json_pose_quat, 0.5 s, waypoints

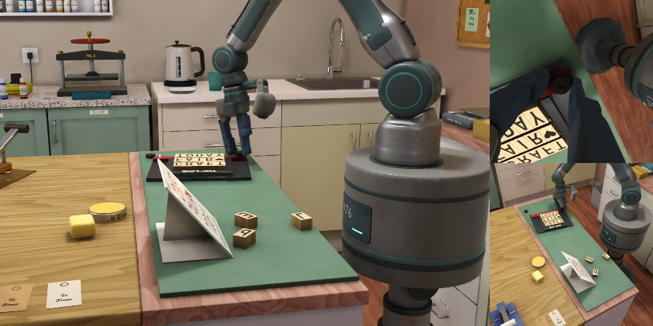R 343 -308 50, -12 16 -98, -62 76 20, 34. Base. Camera 817 1267 429, -28 -93 -24, -96 29 0
{"arm": {"position": [0.343, -0.308, 0.050], "rotation": [0.027, 0.333, -0.938, -0.097], "gripper": 0.034}, "base": [0.000, 0.000, 0.000]}

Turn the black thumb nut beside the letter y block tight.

{"arm": {"position": [0.342, -0.311, 0.049], "rotation": [0.047, 0.454, -0.885, -0.092], "gripper": 0.020}, "base": [0.001, -0.001, 0.000]}
